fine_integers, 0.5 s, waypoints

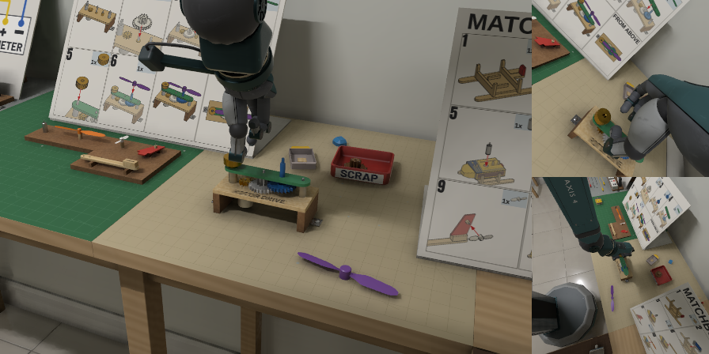R 562 28 81, 0 0 -100, 100 2 0, 14, tips 17 26 106, 17 68 107, 6 43 74. Base. Camera -12 -189 364, 84 28 -46, 33 -94 2
56172,2810,8052,21935,22476,34,1448,1681,2600,10609,1717,6774,10743,573,4322,7399,0,0,0

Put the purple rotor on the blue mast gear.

46970,-11042,7718,25279,18661,29,1446,1778,2699,10611,1738,6716,10733,620,4357,7361,8,0,2
